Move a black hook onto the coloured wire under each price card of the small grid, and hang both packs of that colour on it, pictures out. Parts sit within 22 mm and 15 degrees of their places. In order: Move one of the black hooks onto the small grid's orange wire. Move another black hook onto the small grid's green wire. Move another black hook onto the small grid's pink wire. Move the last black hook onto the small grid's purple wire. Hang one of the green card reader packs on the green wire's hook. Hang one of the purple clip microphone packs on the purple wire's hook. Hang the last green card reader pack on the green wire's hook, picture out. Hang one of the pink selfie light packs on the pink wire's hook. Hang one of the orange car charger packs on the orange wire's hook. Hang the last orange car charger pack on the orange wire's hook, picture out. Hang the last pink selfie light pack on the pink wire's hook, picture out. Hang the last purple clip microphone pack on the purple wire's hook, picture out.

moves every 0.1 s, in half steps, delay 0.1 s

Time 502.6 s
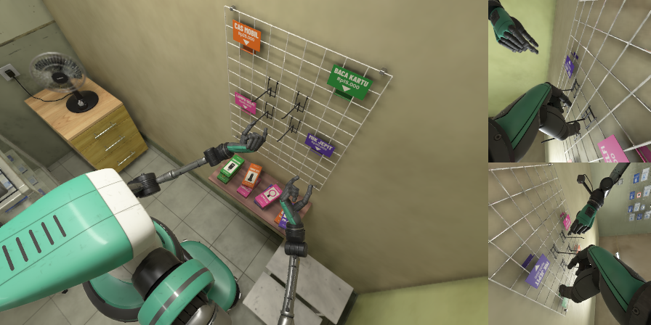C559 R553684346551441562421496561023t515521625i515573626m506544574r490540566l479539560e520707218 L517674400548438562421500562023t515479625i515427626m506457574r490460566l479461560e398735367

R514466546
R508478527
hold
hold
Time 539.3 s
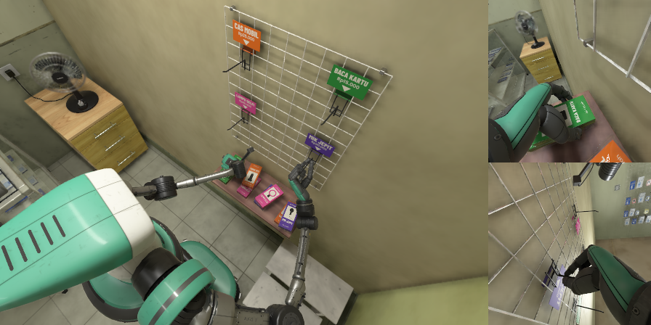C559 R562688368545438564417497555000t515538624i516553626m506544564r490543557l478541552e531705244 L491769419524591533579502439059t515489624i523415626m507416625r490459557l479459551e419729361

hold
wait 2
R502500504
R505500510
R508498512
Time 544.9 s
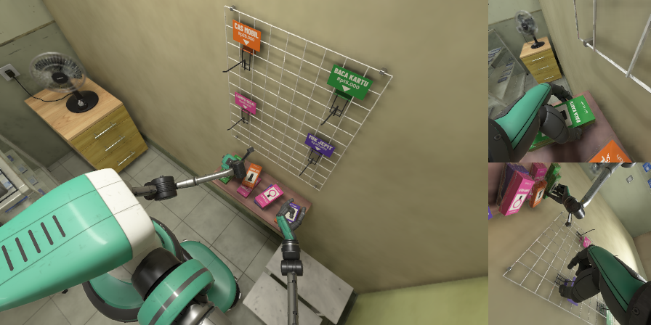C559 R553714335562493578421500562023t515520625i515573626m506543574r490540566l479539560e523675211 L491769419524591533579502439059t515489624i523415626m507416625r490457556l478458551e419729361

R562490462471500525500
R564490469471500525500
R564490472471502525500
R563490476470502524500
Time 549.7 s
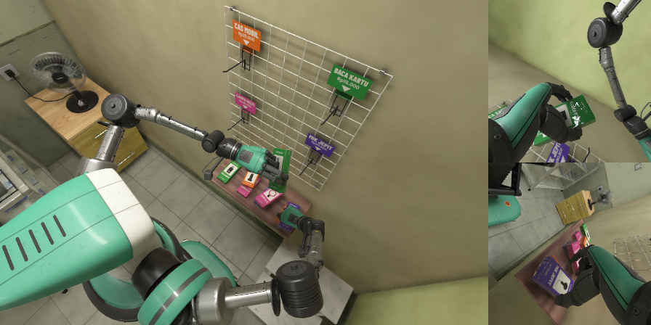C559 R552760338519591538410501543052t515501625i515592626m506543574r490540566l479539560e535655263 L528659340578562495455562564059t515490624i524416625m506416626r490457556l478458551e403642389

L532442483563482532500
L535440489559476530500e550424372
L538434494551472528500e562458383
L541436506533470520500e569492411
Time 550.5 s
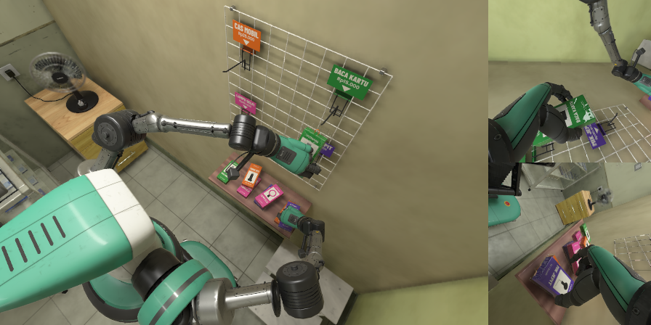C559 R552760338519591538410501543052t515501625i515592626m506543574r490540566l479539560e535655263 L541636341544572554423500563059t515490624i524416625m506416626r490457556l478458551e424620350

L501494501
hold
L500500500
hold
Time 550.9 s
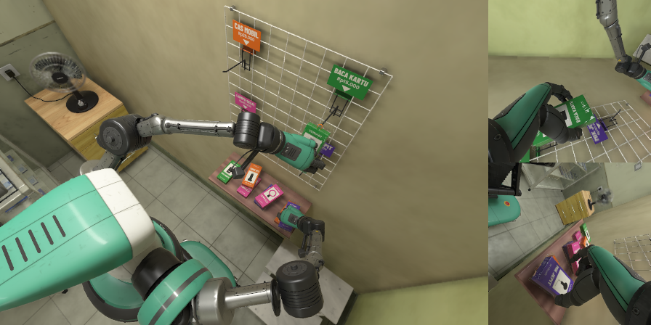C559 R552760338519591538410501543052t515501625i515592626m506543574r490540566l479539560e535655263 L542634342542571556420499561059t515490624i524416625m506416626r490457556l478458551e427622348

hold
Lt500488499i499505501m500506499
hold
hold
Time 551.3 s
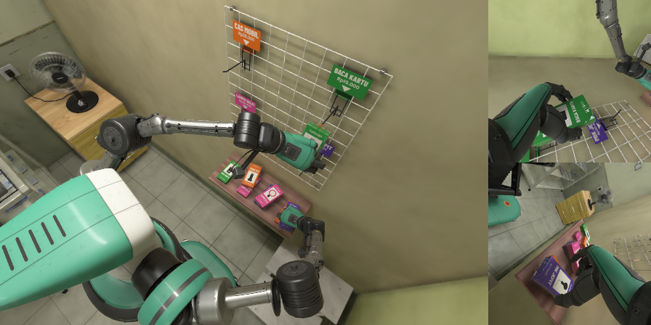C559 R552760338519591538410501543052t515501625i515592626m506543574r490540566l479539560e535655263 L543634342542571556420499561059t515490624i524416625m506416626r490457556l478458551e427622348

Rt500499500i501502500m500500504
Rt500495500i503506500m499504520
Rt500491499i506508500m498525542
Rt500489498i506508499m500549544
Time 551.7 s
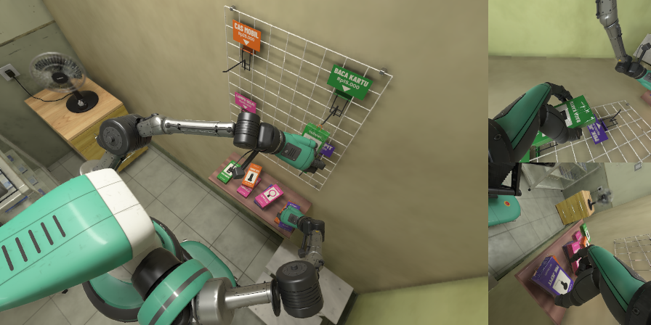C559 R552760338519591538410501543055t515499625i516595626m506543581r490540566l479539560e535655263 L543634342542571556420499561059t515489624i524415626m506416626r490457556l478458551e427622348

Ri505507498m501557528
Rt500495499i503505499m502533509
Rm501519501
Ri501501500m500507500
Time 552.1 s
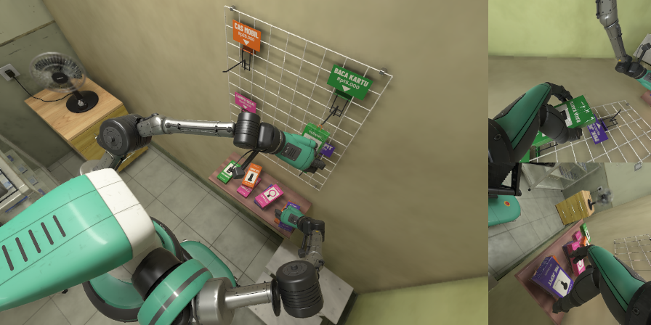C559 R552760338519591538410501543095t515489623i523604624m506595626r490540566l479539560e535655263 L543634342542571556420499561059t515489624i524415626m506416626r490457556l478458551e427622348

hold
Rt500502500i500498500m500500499
R500504500t500507502i500494501m500493500 L500498500501500496500
R500512503500498503500t500509502i500489501m500489500 L500498503504502493500
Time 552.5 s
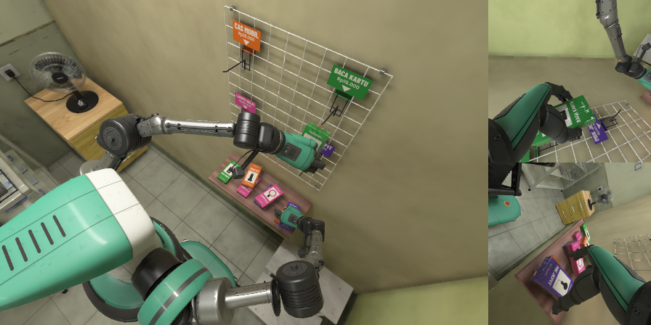C559 R552760338519591538410501543096t515488623i524604625m506606626r490540566l479539560e535655263 L543634342542571556420499561059t515489624i524415626m506416626r490457556l478458551e427622348

R502526507t500508501i500492499m500489500 L500496503505502491500e489498517
R503536511500498503500m500496500e499520540 L502496504507504490500
R503534511499500501500t500503500i500501499m500497500e488504566
R503520508t500503500i500501500e487496556
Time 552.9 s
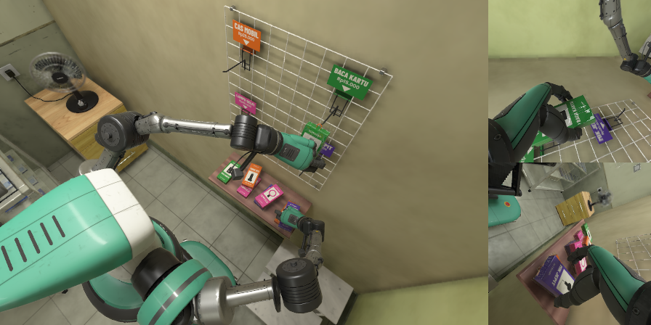C559 R552764339517591538409499542080t515498625i523592625m506594625r490540566l479539560e535658267 L543633343547567558421501562059t515489624i524415626m506416626r490457556l478458551e425621351

Ri500498501m500497500l500501499e491494527
R501500499t500499500i500499500m500499500l500501500
Rt499500500 L498498496
Rt500505501i500498500m500498500r500500499l500500499
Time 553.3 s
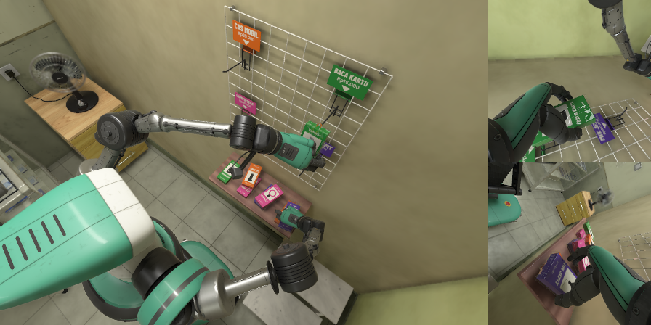C559 R552767340516591537409499542077t515500625i523592626m506592626r490540566l479539559e533658274 L543633343548566558422502562059t515489624i524415626m506416626r490457556l478458551e424621351

Rt500502500i500501500m500501500r500500501l500499500
Rt500502500i500499500m500499500r500500499
Rt500504500i500497500m500497500r500500497l501500498
R499498501t500498500i500501500m500501500r500500501l501500500 L500498503
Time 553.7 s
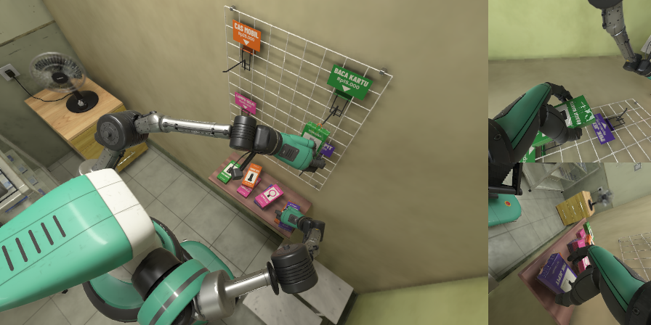C559 R553767340516591537409499542074t515502625i523592626m506592626r490540566l478539559e533658274 L543633343548566558422502562059t515489624i524415626m506416626r490457556l478458551e424621351

Rt500498500r500500501
Rt500497499r500500502
hold
hold
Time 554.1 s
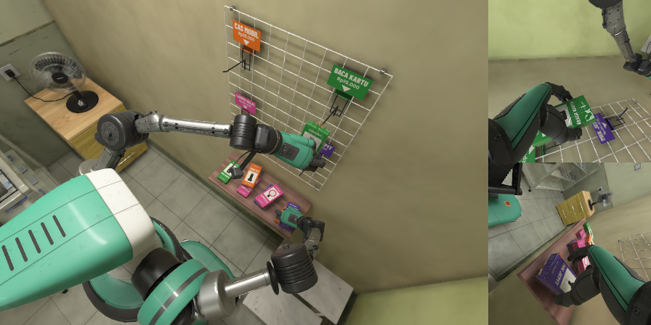C559 R552767340516591537409499542076t515502625i523592626m506592626r490540566l479539559e533658274 L543633343548566558422502562059t515489624i524415626m506416626r490457556l478458551e424621352

R498492496
R495480490e502486480
R492462482501502499500e503472456
R489448474501504499500e502464433
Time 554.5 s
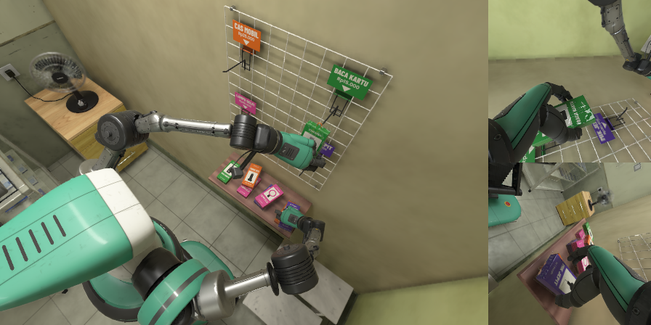C559 R552766340516591537409499542076t515501624i523593626m506592626r490540566l479539559e533656273 L543633344548566558422502562059t515489624i524415626m506416626r490457556l478458551e424621352

R484444464507512495500e499462407
R481448458511522491500e495464391
R479456458512528490500e487470390
R480462460514530488500
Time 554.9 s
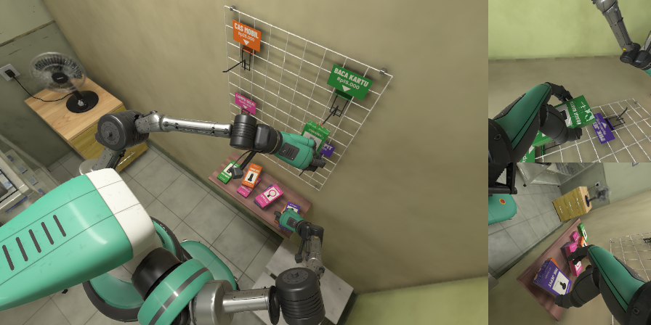C559 R550755333523589540413501549077t515501624i523593626m506593626r490540566l479539559e533649255 L543633343548566558422502562059t515489624i524415626m506416626r490457556l478458551e424621352

R482468461514530488500
R482468461514530488500
R482468461514530488500
R480468463514530488500
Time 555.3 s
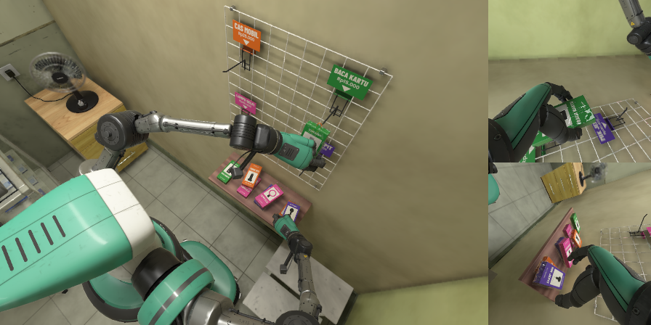C559 R547747326540582542426502567077t515501624i523593626m506593626r490540566l479539559e529647234 L543633343548566558422502562059t515489624i524415626m506416626r490457556l478458551e424621352

R483468465511528488500
R483470468511526488500
R486474474510522490500
R489480482508518494500 L499500501
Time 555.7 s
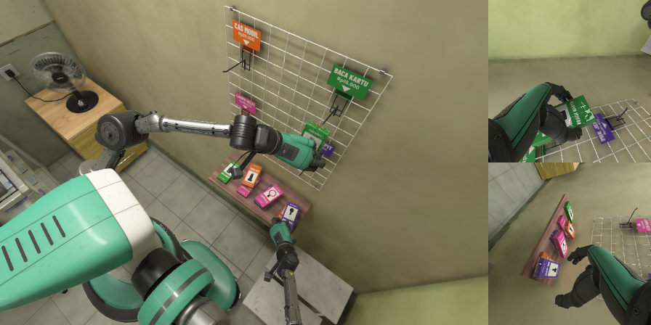C559 R544741319553575540439501579077t515501624i523593626m506593626r490540566l479539559e522652215 L543633343548566558422502562059t515489624i524415626m506416626r490457556l478458551e424621352

R495488487504510496500
R498496496501504499500
hold
hold
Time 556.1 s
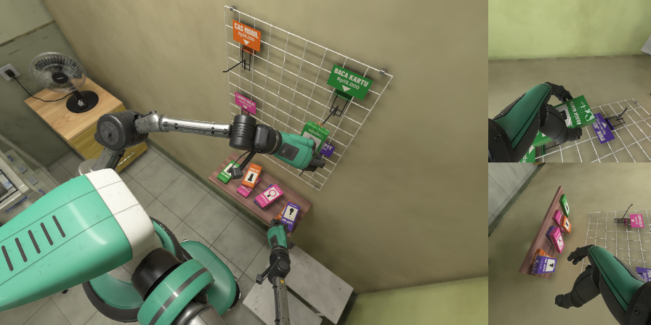C559 R542737316560570538447500585077t515501624i523593626m506593626r490540566l479539559e518656208 L543633343548566558422502562059t515489624i524415626m506416626r490457556l478458551e424621352

hold
hold
hold
R500498497
hold
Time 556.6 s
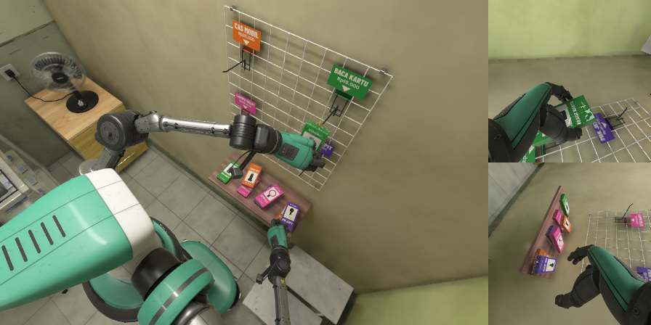C559 R543738316560571537447500585077t515501624i523593626m506593626r490540566l479539559e518656208 L543633343548566558422502562059t515489624i524415626m506416626r490457556l478458551e424621352

hold
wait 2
R507498504500502497500
R522496509501504493500
R539492514502508489500
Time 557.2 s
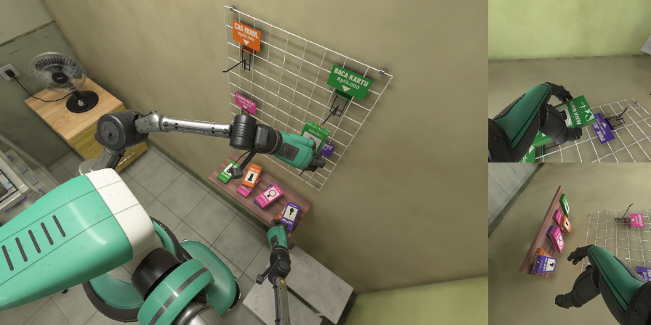C559 R543737316561570537448500585077t515501624i523593626m506593626r490540566l479539559e518656208 L543633343548566558422502562059t515489624i524415626m506416626r490457556l478458551e424621352

R559490516502512483500e513540501
R576488518499516480500e516554501
R586492517495520479500e520562508
R591496514491522481500e522570515
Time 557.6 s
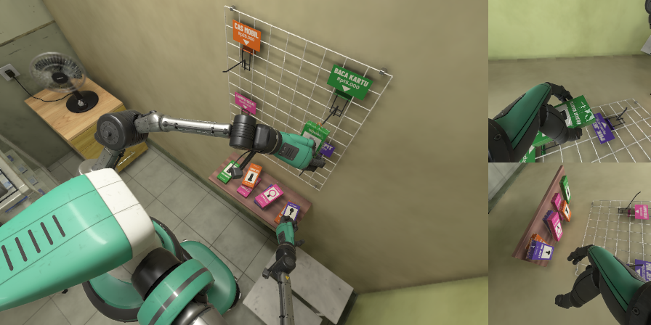C559 R555735319571563533455504589077t515501624i523593626m506593626r490540566l479539559e520663209 L543633343548566558422502562059t515489624i524415626m506416626r490457556l478458551e424621352

R590502509485524484500
R582514505478522491500
R568528500475516501500
R548540501471506511500
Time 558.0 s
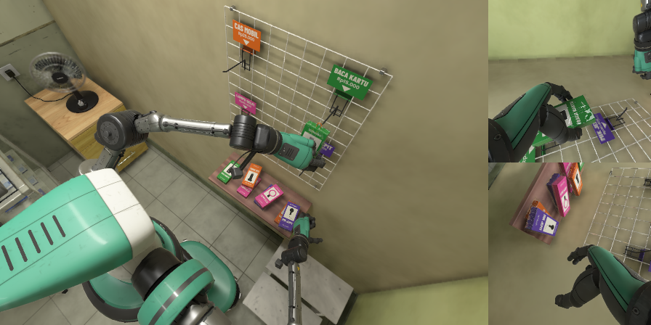C559 R573736320581557514471518594077t515501624i523593626m506593626r490540566l479539559e525679212 L543633343548566558422502562059t515489624i524415626m506416626r490457556l478458551e424621352

R523548505467496521500e509590546
R496556513467484530500e503594552
R471556519474472536500e498590555
R453552527482462540500e494580557
